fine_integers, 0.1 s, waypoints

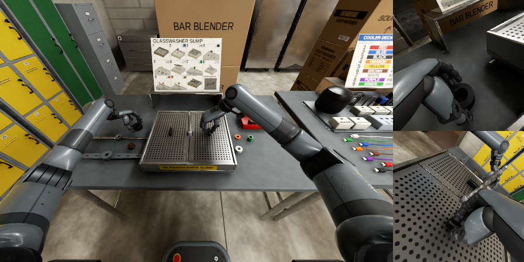R 590 -61 96, 0 2 -100, -2 100 2, 8, tips 17 33 123, 24 58 124, 6 57 125, -14 42 57. L 710 361 25, -6 -33 -94, -98 19 -1, 64, tips 17 -7 124, 27 -87 125, 6 -87 125, -13 -40 66. Base. Head 0 45. Camera 132 0 554, 71 0 -71, 0 -100 0
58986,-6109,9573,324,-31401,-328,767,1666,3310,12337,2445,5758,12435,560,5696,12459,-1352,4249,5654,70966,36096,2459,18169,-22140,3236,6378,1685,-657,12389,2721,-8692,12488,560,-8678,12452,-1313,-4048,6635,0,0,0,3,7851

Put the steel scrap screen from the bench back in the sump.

58950,-6107,9617,326,-31391,-319,0,1716,3657,12237,2445,5611,12385,560,5498,12359,-1327,4159,5724,70983,36097,2342,18169,-22141,3237,5577,1685,-1054,12389,2722,-8293,12488,560,-8162,12453,-1331,-4053,6582,1,-2,5,24,7842
